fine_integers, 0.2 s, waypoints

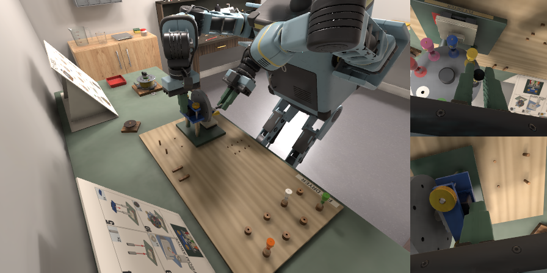R 587 -37 135, 1 0 -100, 100 1 1, 0. L 453 7 123, 71 1 -71, -1 100 0, 14. Base. Camera 856 522 522, -41 -65 -64, -83 55 -3
58705,-3734,13506,22079,22314,75,0,45313,734,12320,-55,23535,53,1447,0,0,0

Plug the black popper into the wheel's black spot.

58659,-3739,13521,22081,22321,65,0,45645,734,12344,-51,23517,46,47,-12,3,2
